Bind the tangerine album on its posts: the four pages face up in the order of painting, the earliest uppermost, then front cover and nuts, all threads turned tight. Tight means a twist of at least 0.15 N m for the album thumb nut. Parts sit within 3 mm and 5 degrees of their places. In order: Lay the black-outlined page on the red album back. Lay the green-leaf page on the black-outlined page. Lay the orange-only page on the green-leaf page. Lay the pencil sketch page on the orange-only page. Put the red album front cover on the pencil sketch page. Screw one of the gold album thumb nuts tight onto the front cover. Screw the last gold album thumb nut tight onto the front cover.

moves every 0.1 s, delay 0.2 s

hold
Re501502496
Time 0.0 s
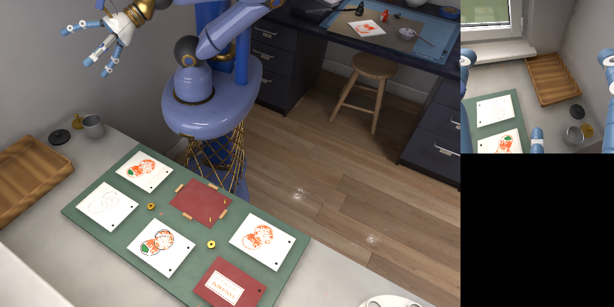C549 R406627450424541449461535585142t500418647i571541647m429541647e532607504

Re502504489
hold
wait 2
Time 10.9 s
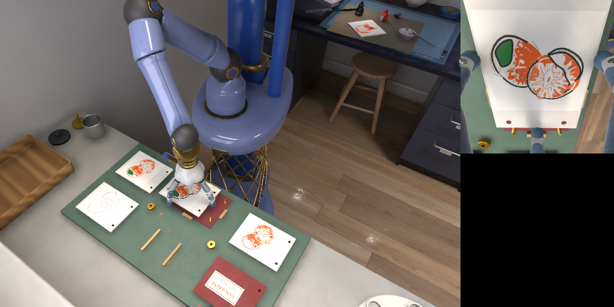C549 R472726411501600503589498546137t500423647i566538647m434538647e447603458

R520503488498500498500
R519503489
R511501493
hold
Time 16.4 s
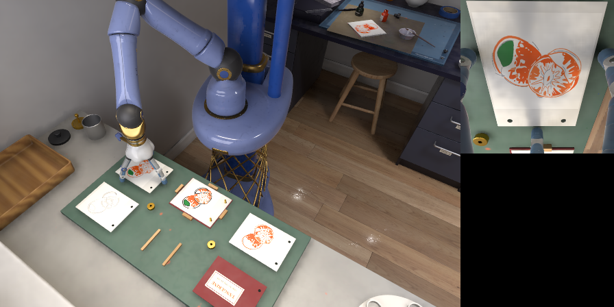C549 R431731436502600502589497545142t500418647i571541647m429541647e434607489

Rt500503500i498499500m502499500
Rt500505500i496497500m504498500
Rt500505500
Rt500505500i496498500m504498500
Rt500501500i499500500m501500500
Rt500502501i495497502m504498502
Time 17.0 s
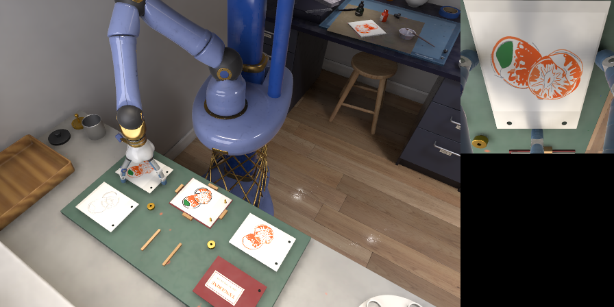C549 R431731436502600502589498545139t500423646i567539647m433539647e434607488

hold
Rt500504502i495496502m505497502
Rt500504501
Ri496497501
Rm504498501
R500499500
R501490500
R504480498
R517478490
R531484481500500499500
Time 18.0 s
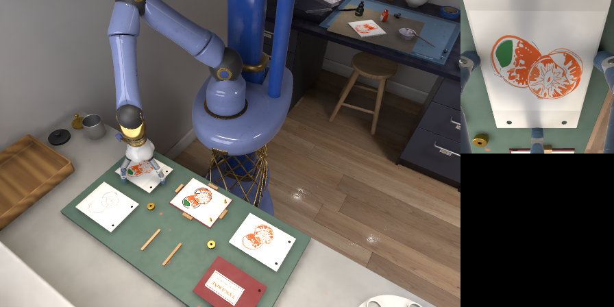C549 R431728436502600502589498545137t500423647i566538647m434538647e436604490

R541491474
R545497472e506497472
R547500471499500499500
R547500471499500498500
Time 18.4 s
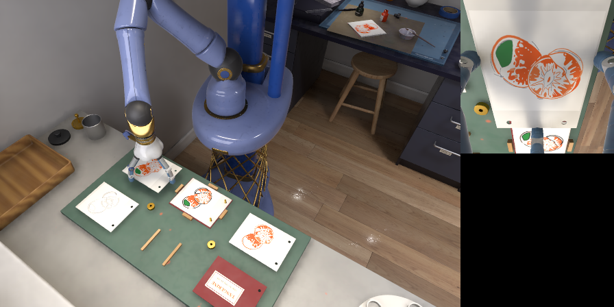C549 R442722429502600502589498545137t500423647i566538647m434538647e440600484

R547499472i496496502m503498501
R547500472
R545503473499500499500
R541506475
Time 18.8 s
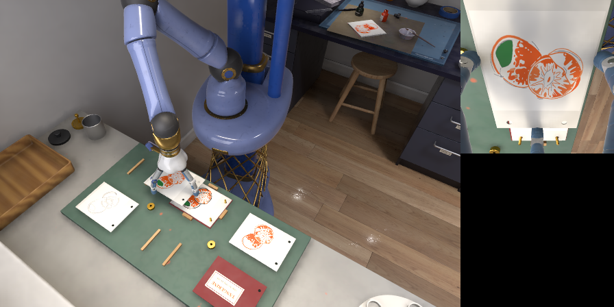C549 R462722417502600502589497545137t500423647i566538647m434538647e444600470

R530510482499500498500
R518512489
R507509495e498508490
R502503499e497504497
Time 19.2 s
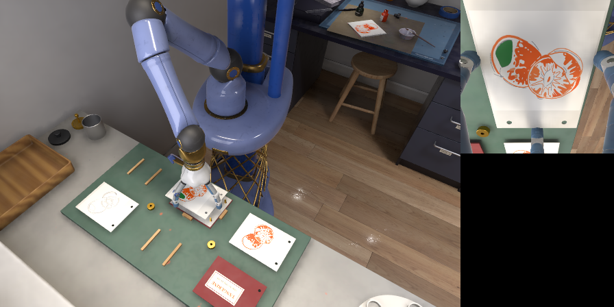C549 R478725407503600501589497545137t500423647i566538647m434538647e449603455

hold
hold
R500501500499499499500
R500502499
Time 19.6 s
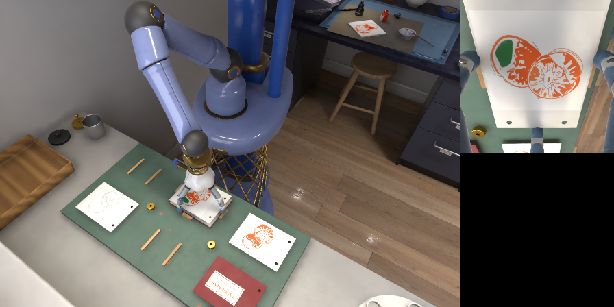C549 R480727406504600501589496545137t500423647i566538647m434538647e448605453

R500503500499500499500
R500504500
R500504500
R500504500
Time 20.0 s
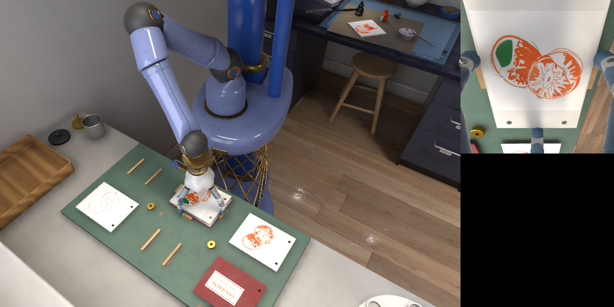C549 R480728405505600500589496545137t500423647i566538647m434538647e448605453

Rm502498500
hold
hold
Rt500502501i498498501m501499501
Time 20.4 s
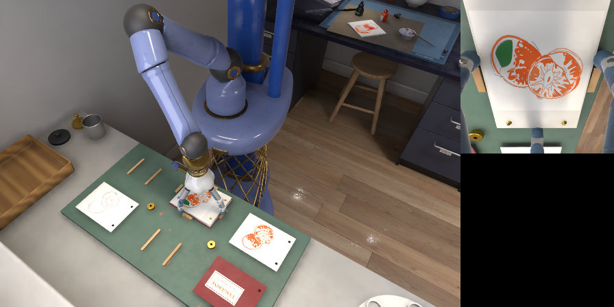C549 R480729405505600500589496545137t500423647i566538647m434538647e448606452

Rt500501500i501500500m500500501
Rt500499500m499501501
Rt500498500i501501500m499501500
Rt500497500i502501500m498501500
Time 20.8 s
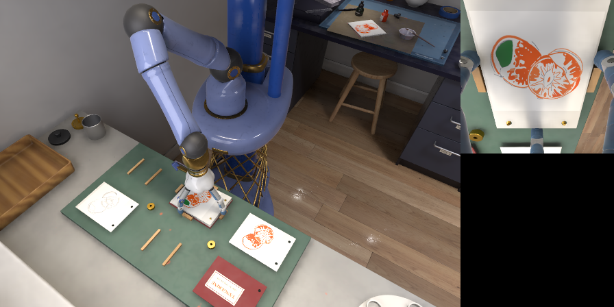C549 R480729405505600500589496545139t500422647i568539647m433538647e448606452

Rt500497500m498501500
hold
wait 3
R502490499
R505481497
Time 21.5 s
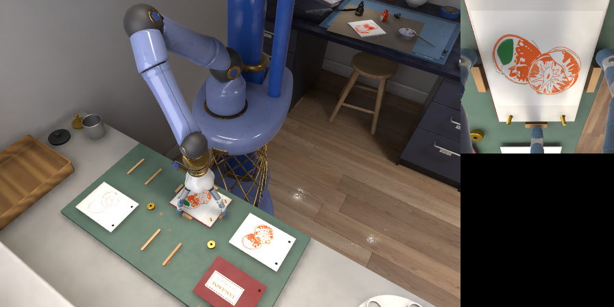C549 R480729405505600500589496545142t500418647i570540647m430540647e448606452

R517481488500500501500i501501500
R531487478501500501500m499501500
R540493472m499501499
R542497471
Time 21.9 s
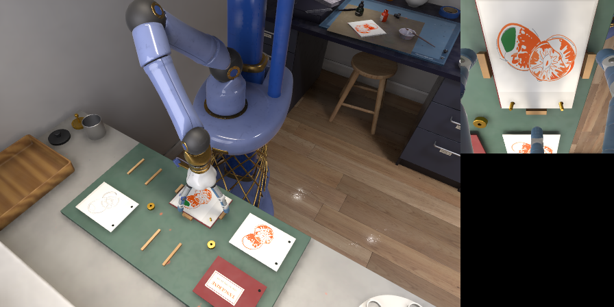C549 R483724403504600499589496545142t500418647i570540647m430540647e450603453

R543499470500500500500e520515466
R544500469500500501500e522517467
R544500469
R543500471500500500500
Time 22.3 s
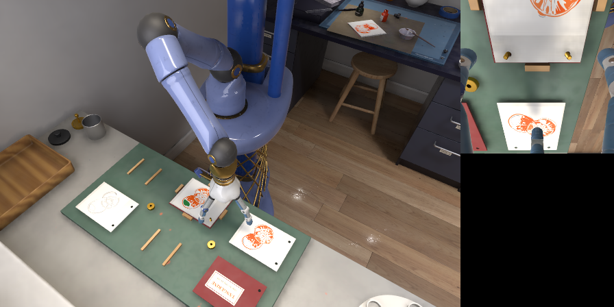C549 R501722391503600501589497545142t500418647i571541647m430541647e459608439

R541500472500500500500
R537502474500500500500
R528506480500500500500
R518509487
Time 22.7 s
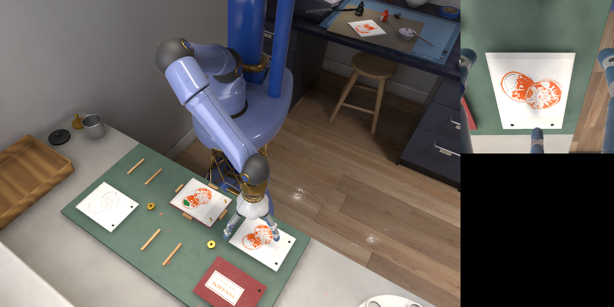C549 R519722378502600502589497545142t500418647i571541647m430541646e470615426

R508506494
R502502498499500500500
R500500500
hold
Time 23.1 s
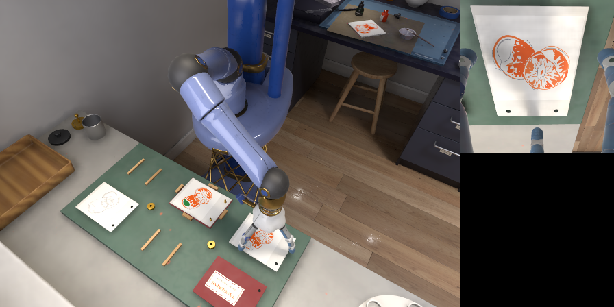C549 R527725372501600503589497545142t500418647i571541647m429541646e477621420

R499501500
R498507497500500501500
R497513495500500502500
R498514496
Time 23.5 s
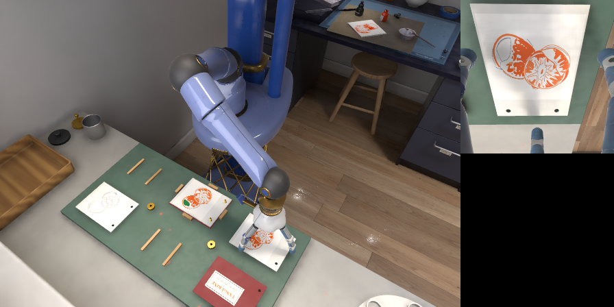C549 R527725372501600502589498545142t500418647i571541647m430541646e477621420

R499512499
R500507500
hold
hold
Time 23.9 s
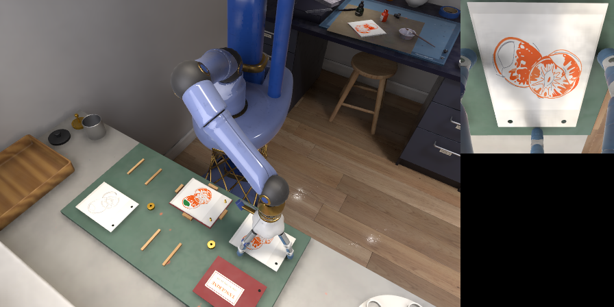C549 R526731371499600503589499545142t500418647i571541647m429541646e478624418

Rt500503500i498499500m503498500
Rt500505500i496498500m505497500
Rt500505500
Rt500505500i496498500m503498500
Rt500501501i498499501m502499501
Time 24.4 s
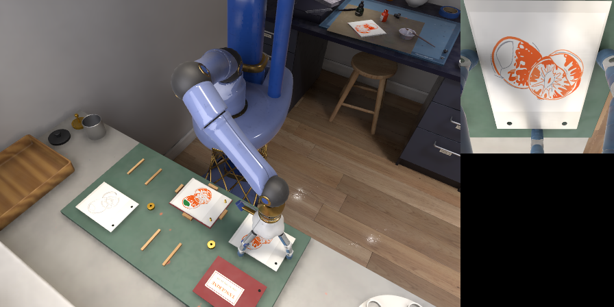C549 R527731370499600502589500545141t500421646i569539647m433539647e479624418

Rt500502502i496497502m505497502
hold
Rt500504500i495497501m505497501
Rt500504500
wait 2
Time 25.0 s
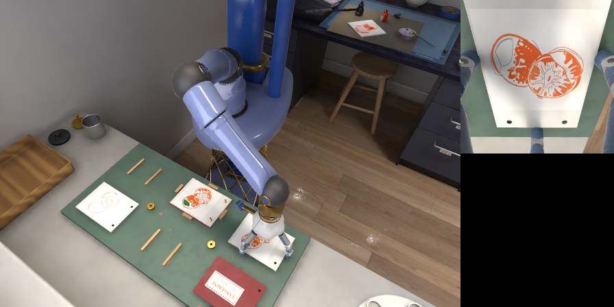C549 R527731370499600502589500545137t500423647i567538647m435537647e479624418

R499489501
R496479503
R485477511
R472482521500500499500
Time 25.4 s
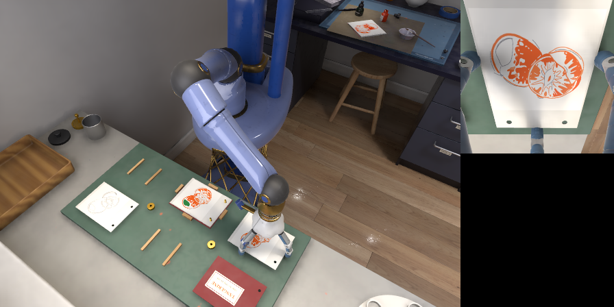C549 R526727371500600502589499545136t500424647i567539647m436537647e478621420

R462489528e468478527
R457496532500500499500e467481529
R456500532e470483530
R456501533e473484532
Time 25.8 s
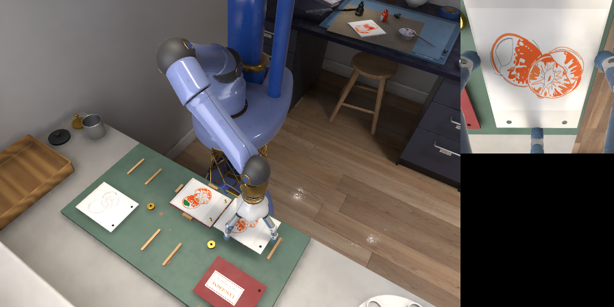C549 R511722382501600501589499545136t500424647i567539647m436537647e466612430

R455500533500500500500
R456501532
R458503531501500499500t500503501i496496502
R462507528501500499500
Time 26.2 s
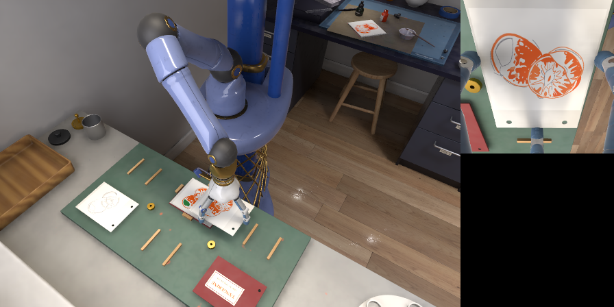C549 R495722394502600500589498545136t500424647i567539647m436537647e458607441

R472511520
R484513512
R492509505
R497503502
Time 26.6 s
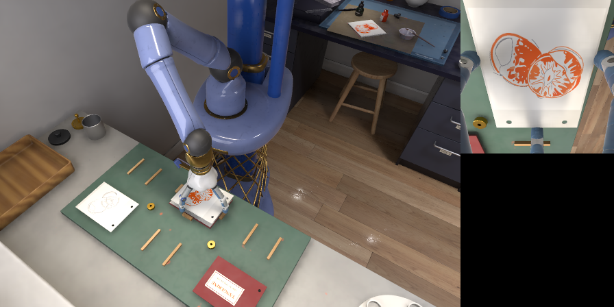C549 R481726405503600500589497545136t500423647i567538647m436537647e450604452

hold
hold
R501500499
R502501499500501501500
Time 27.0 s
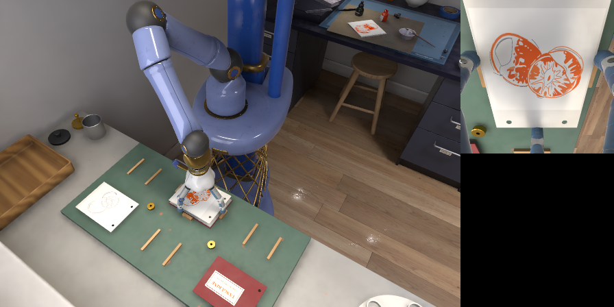C549 R480727405503600501589497545136t500423647i567538647m436537647e450604452

R501502500
R501503500
R500503500
R500503500
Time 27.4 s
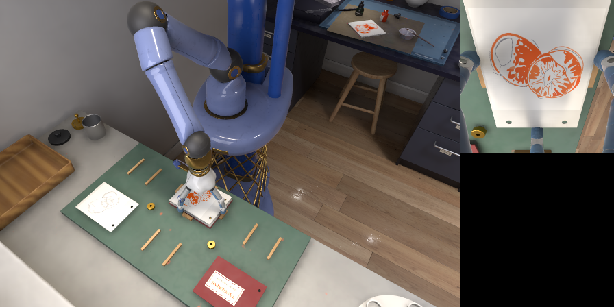C549 R481728405502600501590498544136t500423647i567538647m436537647e450604451

hold
Ri496497501m502498501
hold
R500500500
Rt500503501i497498501
Rt500501500i499499500m501500500
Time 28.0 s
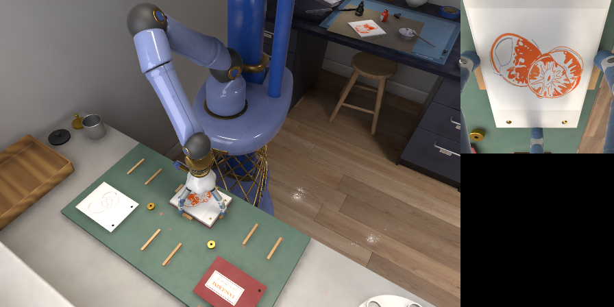C549 R481729405502600501590498544136t500423647i567538647m435537647e450605450

Rt500499500i501500500m500501500
Ri501501500m499501500
Rt500498500i502501500m498501500
Rt500497500i502501501m497501500
Rt500496500m495502500
Ri501501500m496502500
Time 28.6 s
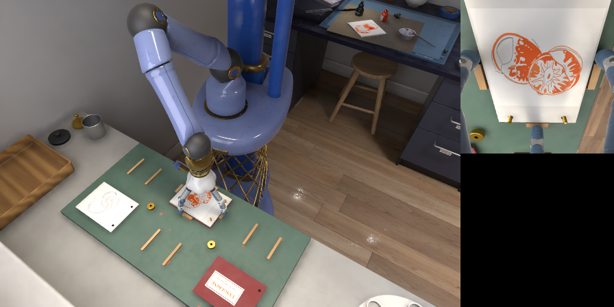C549 R481729405502600501590498544142t500420646i570539647m433538647e450605450

Rt500499500m498502500
hold
Ri501501500
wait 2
R497489500
R491480500e495493517
R474482499
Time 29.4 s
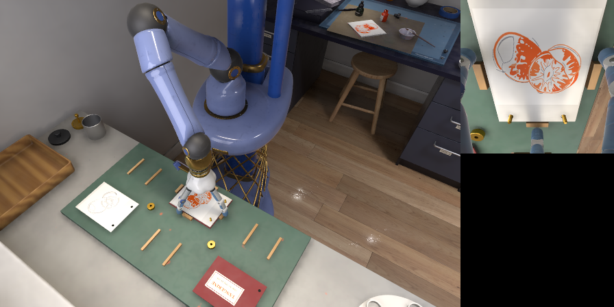C549 R481728405502600501590498544142t500418646i572541647m429541647e450604452

R456490497501499501500
R446496496
R443498496
R444499497
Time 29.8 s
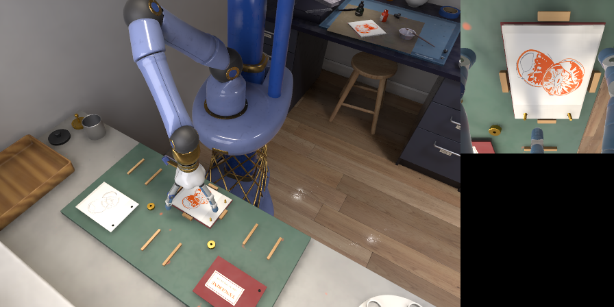C549 R471722404502600501589498545142t500418646i571541647m429541647e446604458

R444500497500500501500
R444500496e481516512
R443500496501500502500e482517510
R444499497
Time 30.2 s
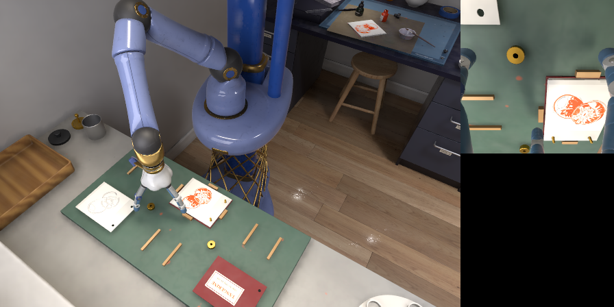C549 R444722402502600502589497545142t500418646i571541647m429541647e435611467

R445499497
R446501497
R449503497
R461506497500500502500
